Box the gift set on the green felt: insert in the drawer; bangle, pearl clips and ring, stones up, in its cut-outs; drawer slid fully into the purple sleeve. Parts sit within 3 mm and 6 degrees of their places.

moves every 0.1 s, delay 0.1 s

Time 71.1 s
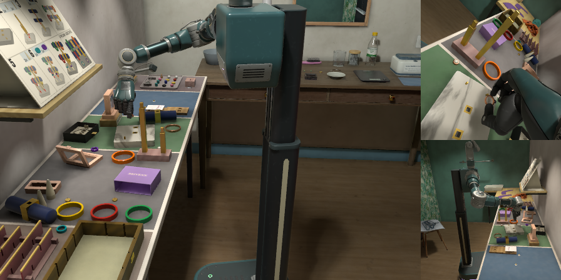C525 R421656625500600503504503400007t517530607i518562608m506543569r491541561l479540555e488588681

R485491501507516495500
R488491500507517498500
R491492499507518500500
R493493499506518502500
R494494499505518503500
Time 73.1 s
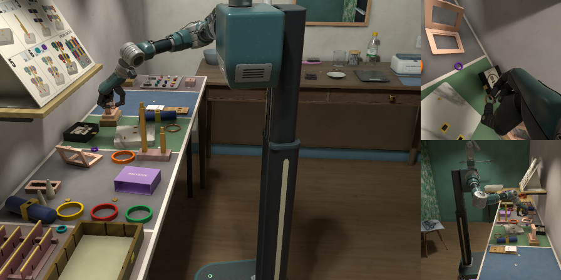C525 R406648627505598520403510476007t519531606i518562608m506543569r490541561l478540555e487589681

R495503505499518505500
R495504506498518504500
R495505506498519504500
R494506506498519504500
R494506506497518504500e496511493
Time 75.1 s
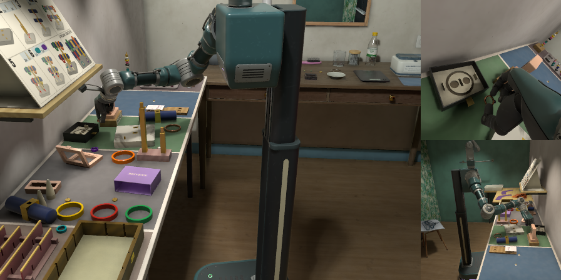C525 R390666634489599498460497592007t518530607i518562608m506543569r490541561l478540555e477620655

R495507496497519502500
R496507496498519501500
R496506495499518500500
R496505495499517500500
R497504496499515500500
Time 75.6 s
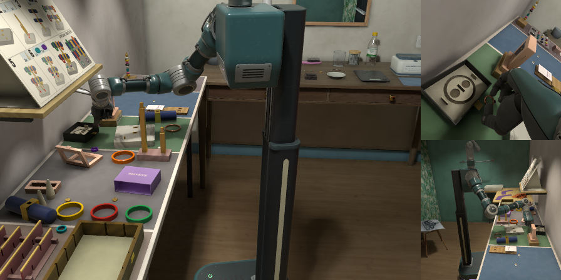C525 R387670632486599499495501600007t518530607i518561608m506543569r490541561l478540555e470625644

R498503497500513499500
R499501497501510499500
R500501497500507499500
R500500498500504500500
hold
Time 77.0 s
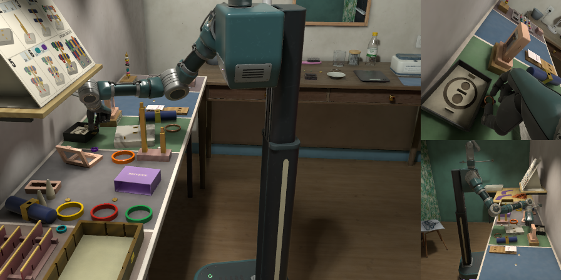C525 R386672631488599502518500598007t518530607i518561608m506543569r490541561l478540555e465626635

R502512498500500497500
R500512498501500498500
R498507498501500499500
R499503499
hold
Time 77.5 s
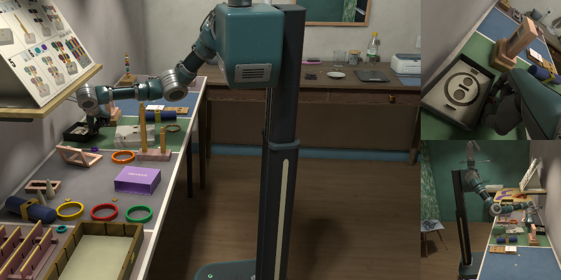C525 R385677631491600503518499598007t518530607i518562608m506543569r490541561l478540555e464626633

hold
Rt500501499i500498499
Rt500501500i500499500
Rt500499500i500501500
Rt500498500i500502500
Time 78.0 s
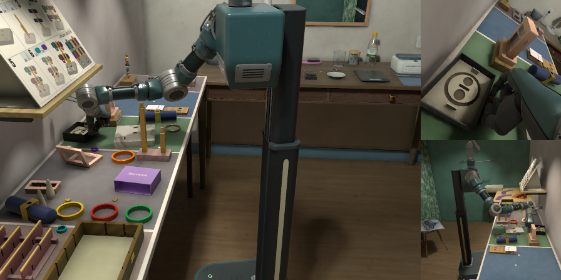C525 R385677631491600503518499598007t518530607i518562608m506543569r490541561l478540555e463626633

Rt500497500i500503500
Rt500496500i500503500
Rt499495500i499506500m500500502r500500502l500500501
Rt499497500m500500504r500499503l500499503
Rm500500504
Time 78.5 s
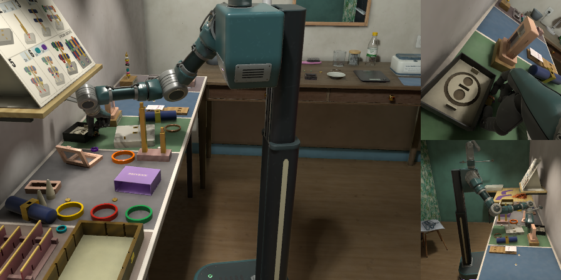C525 R385677631491600503518499598016t517525607i518567608m506543570r490541562l478540556e464626633

Rm500500503r500500502l501499503
R501495499m500500502r500500502
R501488499e497496505
R501483500r500500502
R501482500r500500501
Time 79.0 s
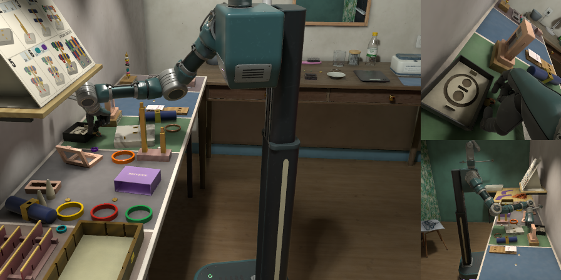C525 R385674631491600503518499598017t517524607i517569608m506543574r490540565l479539559e463626634

R502486499
hold
R501498499
hold
hold
R507506501499502498500
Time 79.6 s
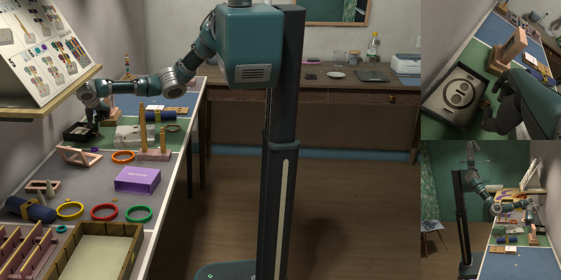C525 R385669631491600503518499598017t517524607i517569608m506543574r490540566l479539559e463624635

R512512502499503496500
R511516501499502496500
R507517500500501497500
R504515500
R502511499
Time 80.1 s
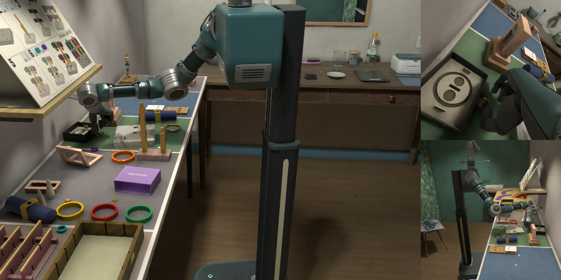C525 R389676632497600502521499598017t517524607i517569608m506543574r490540566l479539559e464626634

R502506499
hold
hold
hold
Rt501505500i501495500
hold
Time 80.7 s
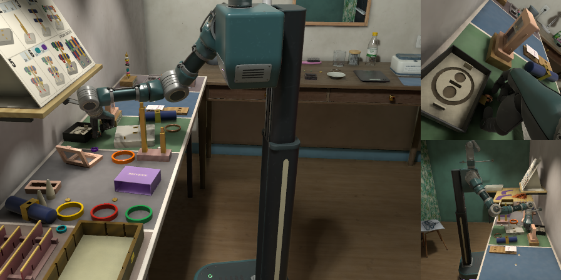C525 R390679632497600502521499598017t517524607i517569608m506543574r490540566l479539559e465627633

Ri500495500
Ri500495500
Rt499501500i500495500
Rt500502500i501494500
Rt500503500i501494500
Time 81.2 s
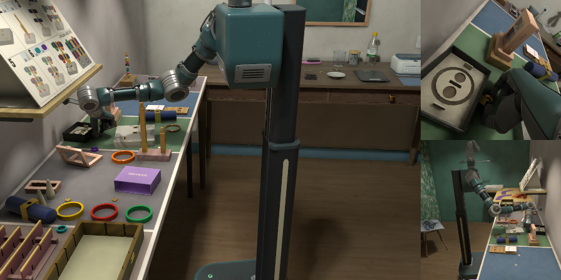C525 R390679632497600502521499598008t518529607i518562608m506543574r490540566l479539559e465627633

Rt500504499i501494499
Rt500504499i501494499
Rt500504500i500495500
Rt500503500
Rt500503500i500498500
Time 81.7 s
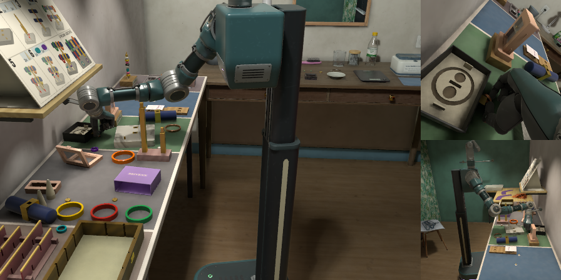C525 R390679632497600502521499598000t518534606i519553608m506543574r490540566l479539559e465627633

Rt500504500
Rt500504500
Rt500505500
Rt500505500
Rt500502498i500497498m500500499r500500499l500500499
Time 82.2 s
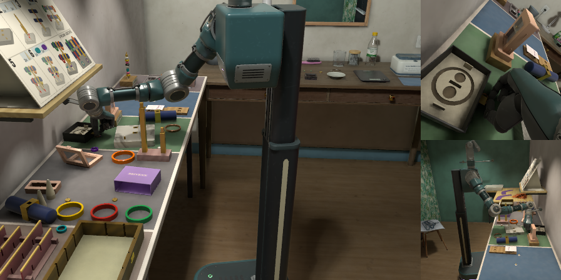C525 R390679632497600502521499598000t518539607i519552608m506543574r490540566l479539559e465627633

Rm500500498r500501498l500500498
Ri501497498m500500497r500500497
Rm500500497r500500497l501501498
Rr500501498
Rl500501499
Rm500500499l500500499
Rr500500499
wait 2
R504497499499500497500t500501500i500500499
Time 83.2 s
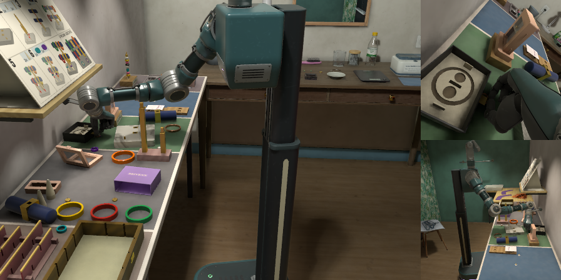C525 R390679632497600502521499598000t517540606i520551608m507543569r490541562l479540556e465627633

R507494499498500495500t500494502i499507501m500500502r500500502l500500502
R506495499t500489501i498515501m500500504r500499503
Rt500488499i498517500m500500505r500499504
R502500499500500499500t499490499r500500502l500500502
Rt500494500r500500502
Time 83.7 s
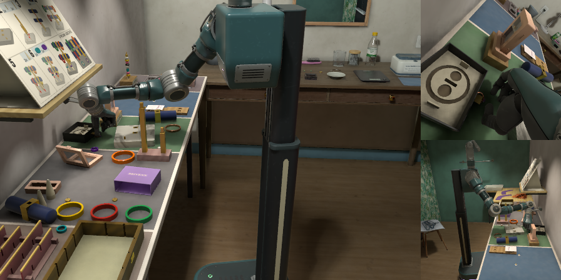C525 R392678631502600500521500598011t517529606i518567608m507543574r490540565l478540558e465627634

Ri499501500
Rl501499501
hold
hold
R498501500501493504500
R495503501502486507500
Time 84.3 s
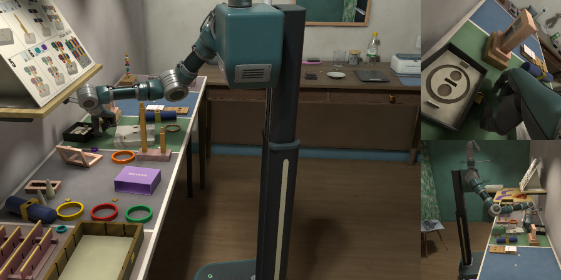C525 R392678631502600500520500598017t517525607i517569608m507543575r490540566l479539560e464626633

R494504502502484507500
R493504502501487507500e509498514
R494506500500492504500
R495506500500497502500
R498504499
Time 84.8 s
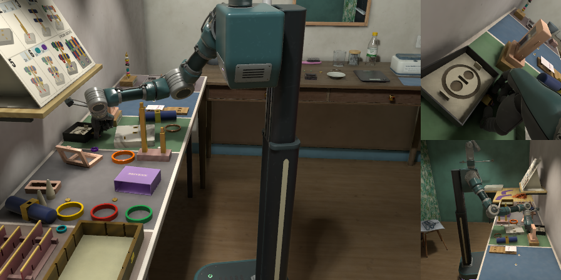C525 R388681633491600501498499600017t517525607i517569608m507543575r490540566l479539560e469627639

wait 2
R501499500
hold
R501500499
R501501499
hold
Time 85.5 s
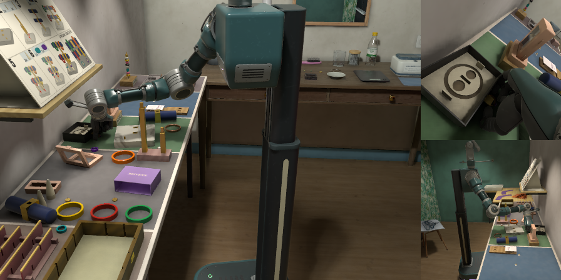C525 R387682632491600501498499600017t517525607i517569608m507543575r490540566l479539560e469627639

hold
Rt500505500i501495500
hold
Ri500495500
Ri500495500
Ri500495500
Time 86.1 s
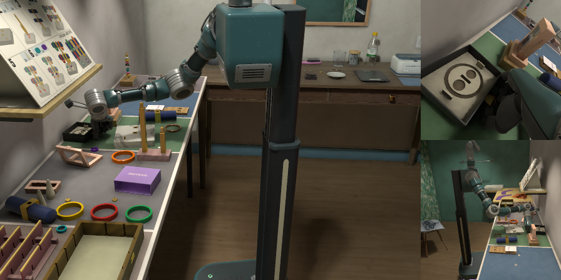C525 R387682632491600501498499600011t517528606i518565608m507543575r490540566l479539560e469627639

Rt500502500i501495500
Rt500499500i500499500
Rt500501499i500499499m500500498r500501498l500501498
Rm500500497r500500497l500500498
Rt500503499i500497499m500500497r500500497l500500497
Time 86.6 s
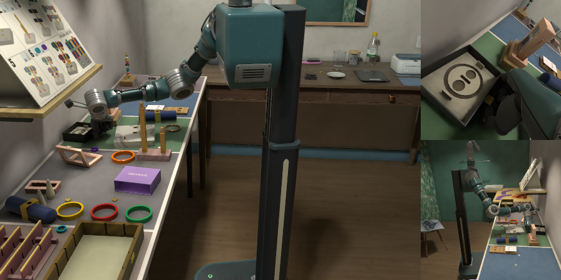C525 R387682633491600501498499600008t517529606i518561608m507543574r490540565l479539559e469627639

Rm500500497r500500497l500500498
hold
Rm500500497r500501498l500501498
hold
R501499500
R504497500500501500500
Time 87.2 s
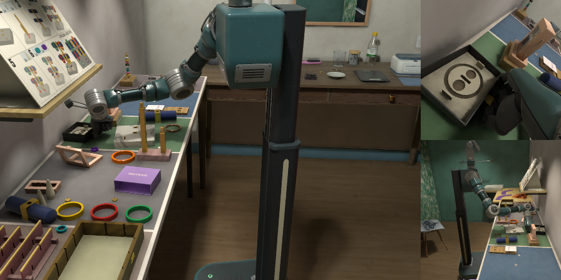C525 R387682632491600501498499600008t518530606i518562608m507543568r490541561l478540555e469627639

R510495499500503500500
R512492498500506500500
R507488497500511500500
R500486495500512500500
R494486495500511500500
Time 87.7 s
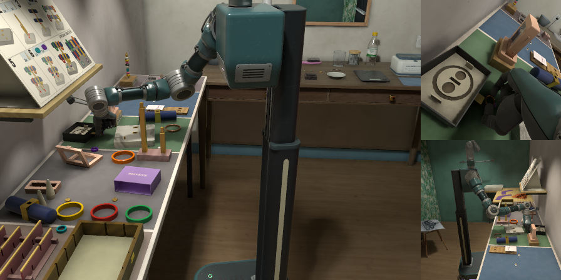C525 R390678632491600502510499599007t518530606i518562608m507543568r490541561l478540555e470628638

R491488496500507499500
R490491497
R492494498500501500500
hold
hold
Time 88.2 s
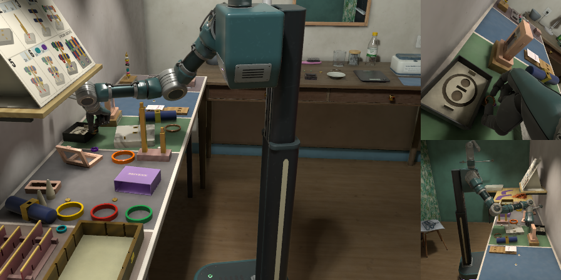C525 R386674630492600502519499598007t518530606i518562608m507543568r490541561l478540555e463626633

hold
R501504499500499501500t500501499
R500508499m500500501l500500501
R499508499i501497499
R498504499t500500499r500500501
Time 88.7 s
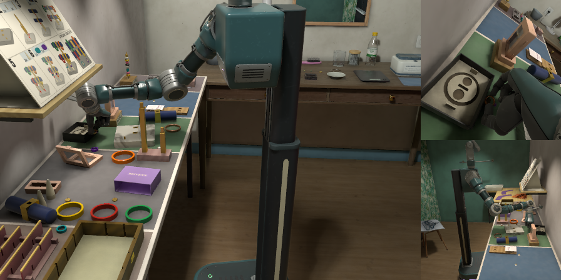C525 R386676630491600502518499598008t518530607i518562608m507543568r490541561l478540555e463626633

R499501500m500500501
Rl501499501
Ri500498499m500500501r500500501
Rm500500501
R501500499l500500501
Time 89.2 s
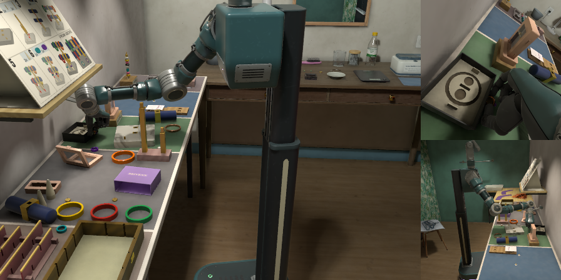C525 R385677630491600502518499598008t518529606i518561608m507543570r490541562l479539557e463626632

hold
Ri500499500
Rt500499500i500501500l500500499
Rt500498500
Rt500497501i500502500
Rt500497500i500503500
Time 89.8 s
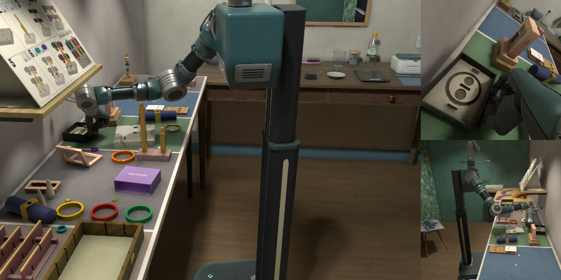C525 R385677630491600502518499598009t518529606i518562608m507543571r490541563l479539557e463626632

Rt499495501i499508500m500500501r500500501l500500501
Rt499497500m500500502r500500502l500500502
Rm500500503
Rr500500502l500500502
hold
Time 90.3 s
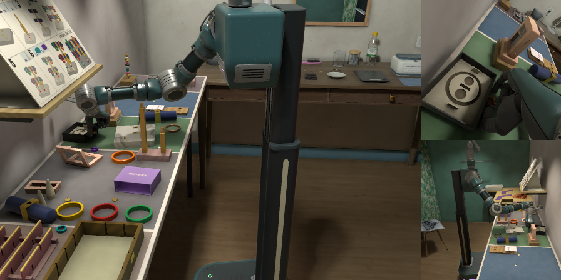C525 R385677630491600502518499598018t517523606i517570608m507543573r490541565l478539558e463626632

Ri500499499r500499501
Rl501500501
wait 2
R501492500
R501484500m500500501
R501480499
R501482499
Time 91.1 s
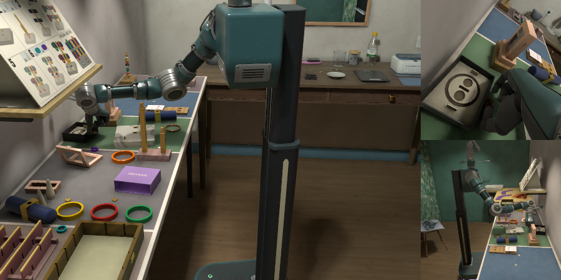C525 R385674630491600502518499598018t517523606i517570607m507543574r490540566l479539560e463625633

R501489499
hold
hold
R501494499e498497504
R502490499e497496505
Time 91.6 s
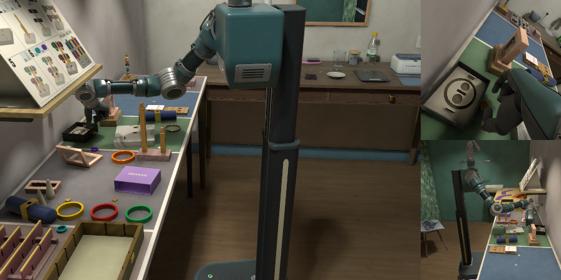C525 R385670630491600502518499598018t517523606i517570607m507543575r490540566l479539560e462625634

R501492500
hold
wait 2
Rt500500501i499501502
Rt501495509i498508511
Rt502482517i497522517
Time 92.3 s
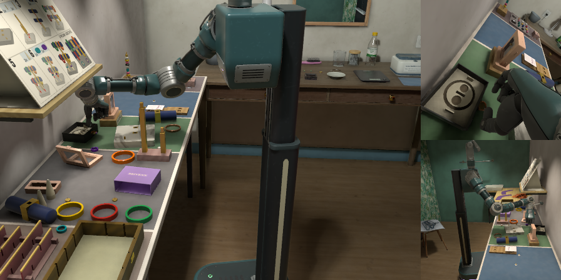C525 R385667630491600502518499598018t517523607i517570608m507543575r490540566l479539560e461624635

Rt499472515i499529513
Rt500471507i501522505
Rt499482501
Rt498493499i500506499
Rt498497499i500504499
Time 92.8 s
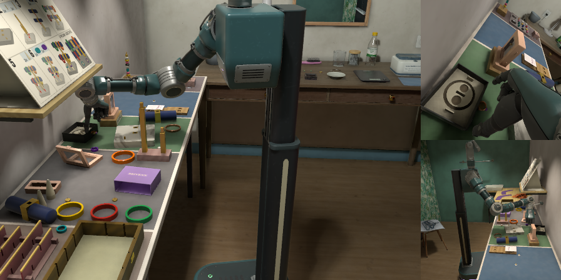C525 R385667630491600502518499598067t517491624i515602625m507543575r490540566l479539560e461624635

hold
hold
R502500499501500503500t500509501i500496501
R503500498501500507500t500515502i500492501
R503501498502501510500t500514501i500489500
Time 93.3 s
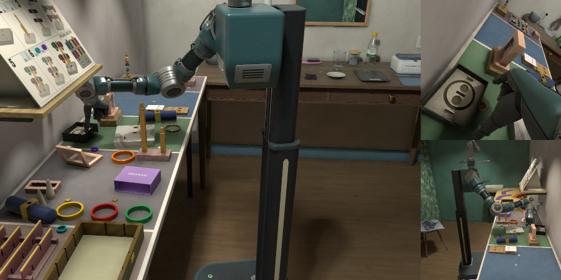C525 R385667630490599503518499598068t515489623i515602625m507543575r490540566l479539560e462624635

R503501499502501511500
R504502498503501512500i500496498
R504502498503500513500t500502498i500494499
R504503498503500514500t500508500i500489500
R504503499503501514500t500512500i500487500
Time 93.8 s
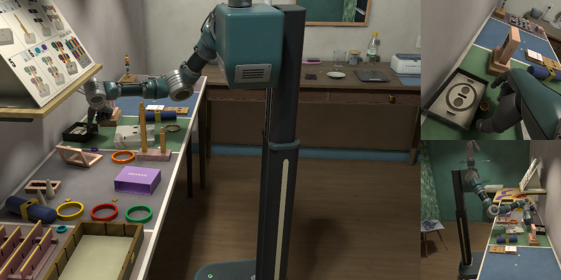C525 R385668630469595507519499598047t515504624i515588625m507543575r490540566l479539560e469628638

R504503498503501514500t500512500i500488500
R503503498502500513500t500510500i500489500
R503503498502500512500t500509500i500495500e511502505
R503502499502501511500t499500500i500499500
R503502499502501509500t501507498i501490498m500500499r500500499l500500499
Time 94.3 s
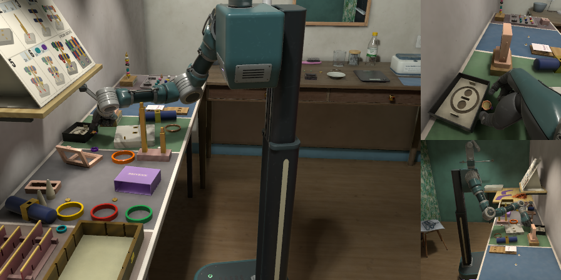C525 R386670630447584511520499598022t515520625i515571625m507543575r490540566l479539560e477631640

R502502498502500507500t500501500i500498500m499500500r499500500l500499500
R502501498501500506500t500505499i500496499l500500499
R502501499501500505500t501514497i501489497m500500498r500501498l500500498
Rt500500501i500501500m500501500r500501500l500501500
Rt500505499i500496499m500500499r500500499l500500499
